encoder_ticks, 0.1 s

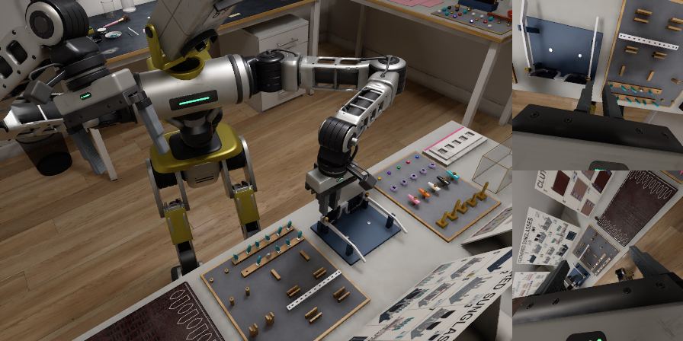R joints 122 41 -72 95 -75 103 -93, 431 -152 433, 40 19 -90, -36 -87 -34, 110. L joints 96 57 -92 114 95 -91 70, 402 231 137, 0 -1 -100, 23 -97 1, 18. Torso joints 346. Base. Camera 935 -95 799, -72 21 -66, 32 94 -5
3439,2513,1229,3134,1193,3224,989,110,3142,2698,996,3342,3124,1013,2845,18,346,0,0,2048

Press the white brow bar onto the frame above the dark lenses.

3439,2513,1229,3134,1193,3224,989,110,3143,2685,1001,3327,3127,1008,2792,18,346,0,0,2048
